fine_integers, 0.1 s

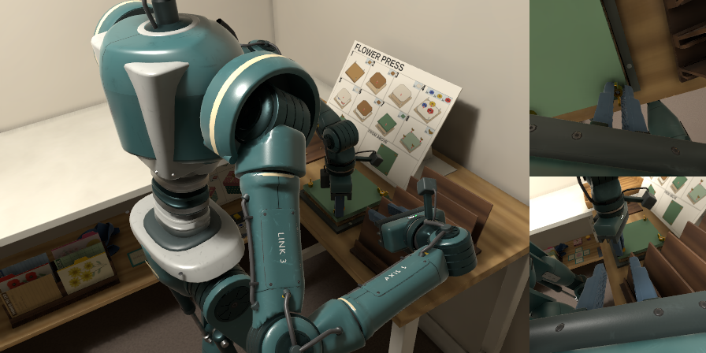R 267 -278 184, 31 87 -38, 94 -33 1, 32. L 324 -103 49, -1 0 -100, -67 -75 1, 11. Base. Camera -291 -699 793, 45 66 -60, 79 -61 -9
26702,-27767,18374,-17733,-12710,-12056,3170,32425,-10296,4876,29321,-11204,-138,1141,0,0,0

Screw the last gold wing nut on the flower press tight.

26702,-27777,18369,-17732,-12708,-12056,3170,32329,-10325,4877,25476,-18254,-57,31,-10,8,0
